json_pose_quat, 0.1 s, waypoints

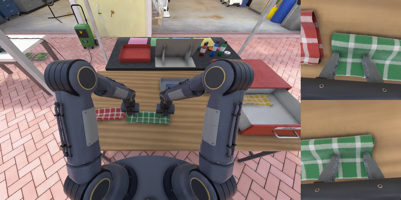R 433 -93 20, 0 -1 -100, -5 -100 1, 48. L 444 126 21, 0 1 -100, -5 -100 -1, 45. Base. Head 0 52. Camera 49 0 693, 62 0 -78, 0 -100 0
{"right": {"position": [0.433, -0.093, 0.020], "rotation": [0.003, 1.000, -0.023, 0.000], "gripper": 0.048}, "left": {"position": [0.444, 0.126, 0.021], "rotation": [0.007, -1.000, 0.023, -0.002], "gripper": 0.045}, "base": [0.000, 0.000, 0.000], "head": [-0.001, 0.900]}

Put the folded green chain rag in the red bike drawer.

{"right": {"position": [0.433, -0.093, 0.018]}, "left": {"position": [0.443, 0.126, 0.019]}, "head": [0.005, 0.898]}
